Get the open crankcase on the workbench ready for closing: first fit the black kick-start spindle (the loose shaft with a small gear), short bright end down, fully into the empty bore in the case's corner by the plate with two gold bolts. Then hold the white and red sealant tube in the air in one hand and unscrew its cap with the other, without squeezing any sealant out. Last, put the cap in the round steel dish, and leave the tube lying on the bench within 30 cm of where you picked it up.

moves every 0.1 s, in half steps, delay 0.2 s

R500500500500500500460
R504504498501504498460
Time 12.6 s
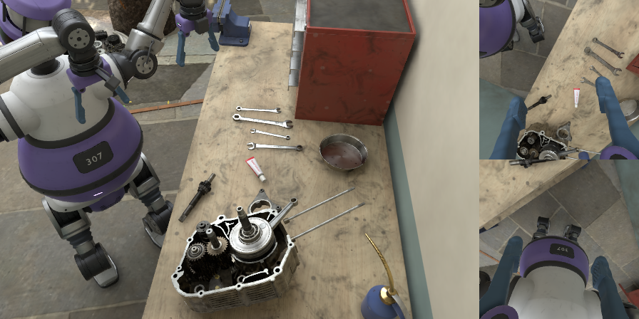C550 R414662426500600500421500439100e346622386 L469660479500600500579500561100e452626554

R512512494504508498460
R522520491510514497460
R530526487511520496484
R538534483515526494500
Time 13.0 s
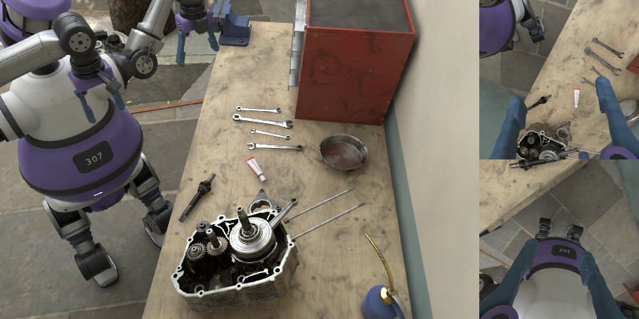C550 R416664426501600502418502442060e347622386 L469660479500600500579500561100e452626554

R544542481518532493500
R551552476522538494500
R559564472525542494500e513536470
R564572471528544496500e516542469
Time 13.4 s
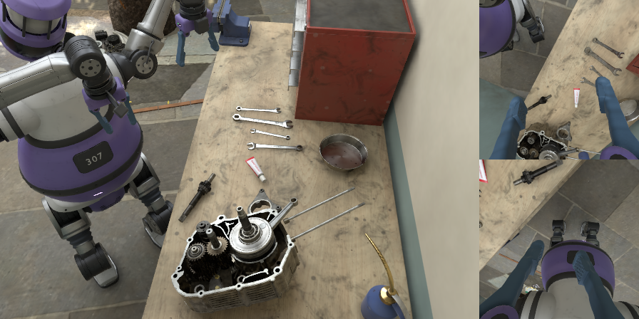C550 R425672422507599513408512462045e349627381 L469660479500600500579500561100e452626554

R564576471530544497500e520548467
R563582472530542497500
R560584473530540500500
R558584473530538503500
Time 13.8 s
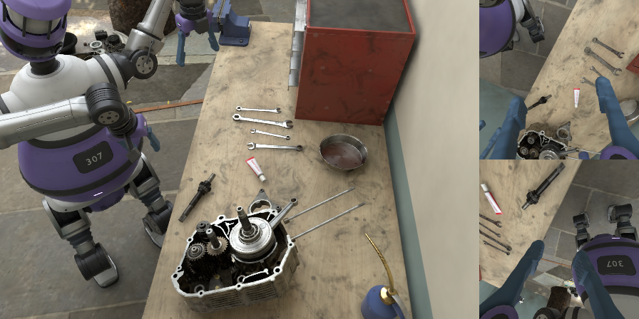C550 R439688415516594530402518497045e353636374 L469660479500600500579500561100e452626554

R558586473530536503500
R554584475528534503500
R548580479526530505500e526562489
R542570481522526504500e522556494
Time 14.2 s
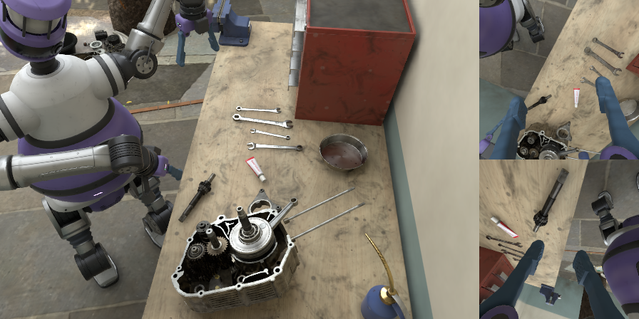C550 R451707409525586545405512529045e359651368 L469660479500600500579500561100e452626554

R535558486519520504500e518554496
R527544488515516504500
R519532492509512502500
R511518496504506501500
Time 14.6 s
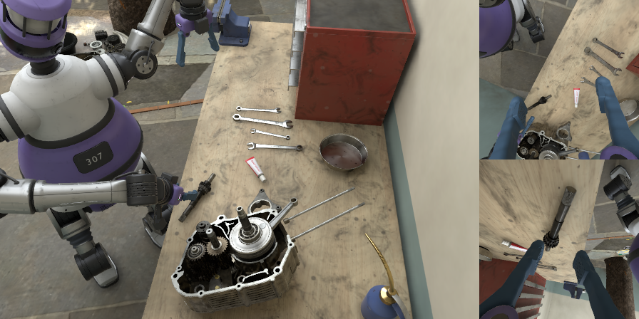C550 R460721405530579554411502546045e364665366 L469660479500600500579500561100e452627554

R504506498503502500500
hold
hold
R500502503500500500495
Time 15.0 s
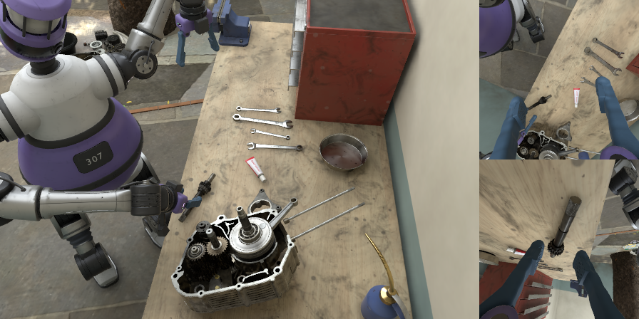C550 R462725404532577556414500550045e365669366 L469660479500600500579500561100e452626554

R504512511
R510526520
R516536525
R517540528
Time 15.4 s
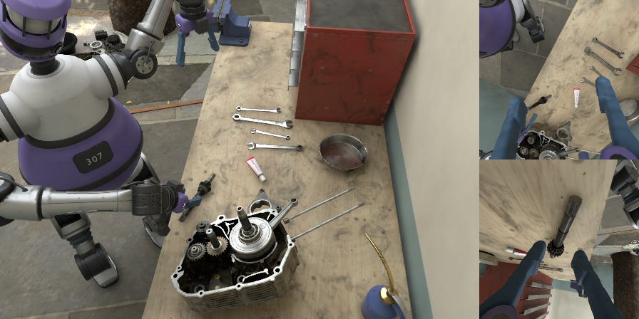C550 R463726406532577556413500550040e366670366 L469660479500600500579500561100e452626554

R514534525
R511526518
R509520514
R506516512
